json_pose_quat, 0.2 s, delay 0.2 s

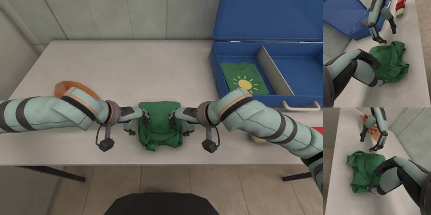R 376 -56 82, -10 10 -99, 67 74 1, 34, tips 13 16 104, 18 63 105, 4 63 105. L 379 71 82, -10 -10 -99, -68 74 -1, 34, tips 12 -16 104, 18 -63 105, 3 -63 105. Base. Head 0 44. Camera 185 0 496, 55 0 -83, 0 -100 0
{"right": {"position": [0.376, -0.056, 0.082], "rotation": [0.063, -0.358, -0.931, -0.027], "gripper": 0.034, "thumb": [0.013, 0.016, 0.104], "index": [0.018, 0.063, 0.105], "middle": [0.004, 0.063, 0.105]}, "left": {"position": [0.379, 0.071, 0.082], "rotation": [0.064, 0.361, -0.930, 0.029], "gripper": 0.034, "thumb": [0.012, -0.016, 0.104], "index": [0.018, -0.063, 0.105], "middle": [0.003, -0.063, 0.105]}, "base": [0.000, 0.000, 0.000], "head": [-0.002, 0.769]}

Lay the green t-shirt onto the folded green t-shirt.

{"right": {"position": [0.405, -0.060, 0.084], "rotation": [0.062, -0.407, -0.911, -0.030], "gripper": 0.052, "thumb": [0.013, 0.006, 0.104], "index": [0.018, 0.073, 0.105], "middle": [0.004, 0.073, 0.105]}, "left": {"position": [0.407, 0.075, 0.084], "rotation": [0.062, 0.410, -0.909, 0.029], "gripper": 0.052, "thumb": [0.012, -0.006, 0.104], "index": [0.018, -0.073, 0.105], "middle": [0.003, -0.073, 0.105]}}
